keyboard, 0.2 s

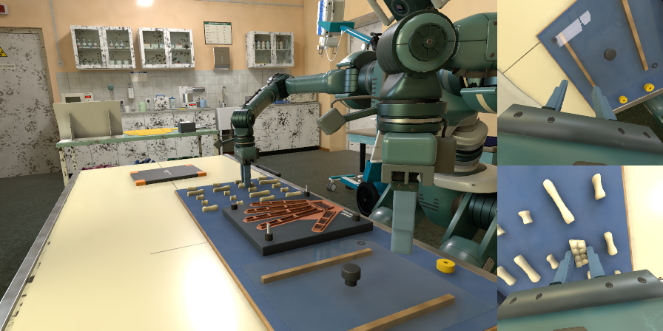R -21 278 1056, 0 100 0, -27 0 96, 25. L 174 165 362, 0 100 0, 41 0 91, 46. Base. Camera 1034, -1 21 98, 100 4 0

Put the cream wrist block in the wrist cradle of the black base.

R> d3 r12 s5 e1 x3
